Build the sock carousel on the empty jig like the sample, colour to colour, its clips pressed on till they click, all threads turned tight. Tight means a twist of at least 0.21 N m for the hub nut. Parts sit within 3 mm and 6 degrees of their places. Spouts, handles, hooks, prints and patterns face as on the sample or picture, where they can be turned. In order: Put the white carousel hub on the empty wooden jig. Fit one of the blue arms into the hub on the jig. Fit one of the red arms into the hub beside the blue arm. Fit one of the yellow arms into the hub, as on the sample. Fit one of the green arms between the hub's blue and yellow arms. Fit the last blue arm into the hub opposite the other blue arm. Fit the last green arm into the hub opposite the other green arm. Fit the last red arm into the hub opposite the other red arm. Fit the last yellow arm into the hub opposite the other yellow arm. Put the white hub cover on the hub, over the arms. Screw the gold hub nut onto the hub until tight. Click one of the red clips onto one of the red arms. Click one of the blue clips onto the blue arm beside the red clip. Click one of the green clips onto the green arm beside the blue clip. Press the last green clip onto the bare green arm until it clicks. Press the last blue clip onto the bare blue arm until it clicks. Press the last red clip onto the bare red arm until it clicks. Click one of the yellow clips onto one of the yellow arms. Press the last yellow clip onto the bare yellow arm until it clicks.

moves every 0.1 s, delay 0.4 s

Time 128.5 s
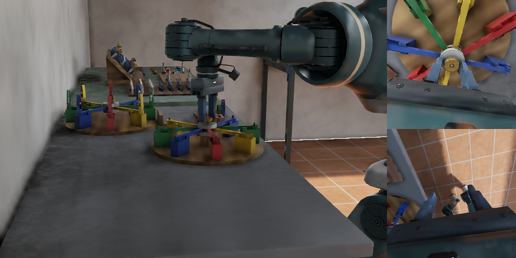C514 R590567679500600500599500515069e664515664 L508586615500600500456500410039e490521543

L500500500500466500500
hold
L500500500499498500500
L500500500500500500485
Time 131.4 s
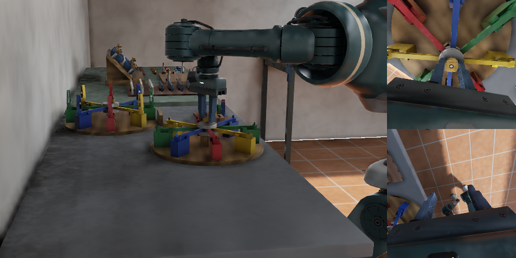C514 R590567679500600500599500515069e664515664 L508586615501600500438501578029e490522542

L500500500500557500500
L500500500500556500500e499498500
L500500500500556500500
L500500500500556500500
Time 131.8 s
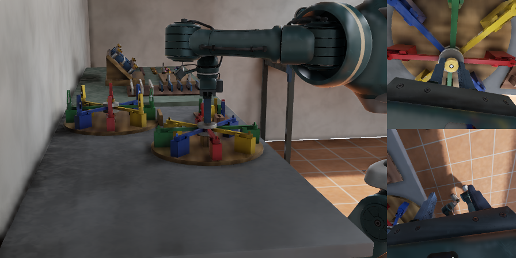C514 R590567679500600500599500515069e664515664 L508586615501600500523500597029e490522543

L500500500500556500500
L500500500500553500500
L500500500500534500500
L500500500500513500500
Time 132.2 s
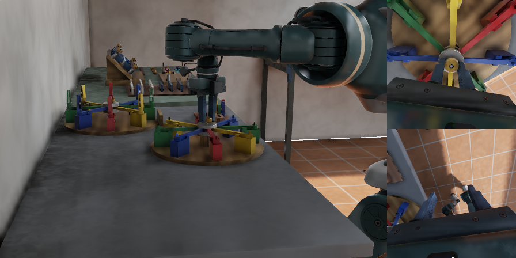C514 R590567679500600500599500515069e664515664 L508586615501600499586500551029e490522543

hold
hold
L500500500500500500510
hold
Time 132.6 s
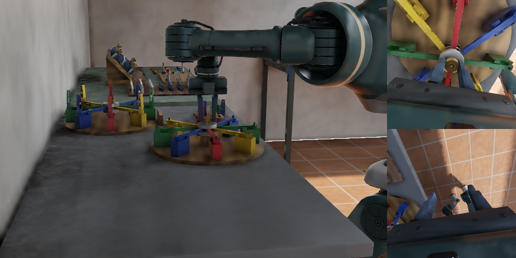C514 R590567679500600500599500515069e664515664 L508586615500600499600500504029e490522543

hold
hold
L500500500500496500500
L500500500500478500500
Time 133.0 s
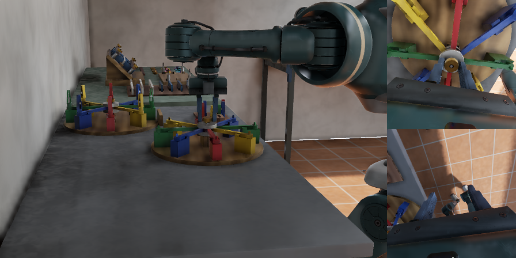C514 R590567679500600500599500515069e664515664 L508586615500600499600500503037e490522543

L500500500500457500500e499497499
L500500499500446500500
L500500500500444500500
L500500500500444500500
L500500500500444501500
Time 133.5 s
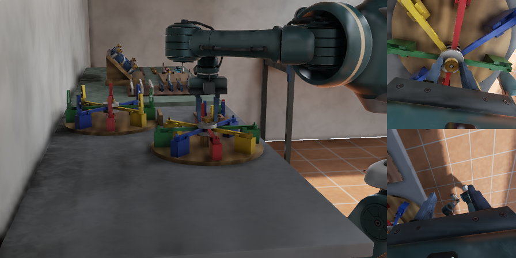C514 R590567679500600500599500515069e664515664 L508586615501600499597500523039e490522543

L500500500500444501500e500498501
L500500500500444500500
L500500500500444500500
L500501499500444500500
